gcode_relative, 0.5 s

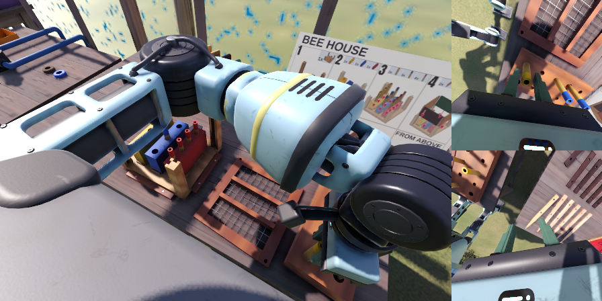R 440 -368 302, 0 0 -100, 70 -72 0, 48. L 338 -66 109, 0 1 -100, 99 15 0, 29. Base. Head 29 52. Camera 188 36 482, 55 30 -78, 48 -88 0

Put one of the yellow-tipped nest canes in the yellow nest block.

T2 G91 G1 X0.2 Y0.0 Z-7.5 A0.0 B0.0 C0.0 S10.9
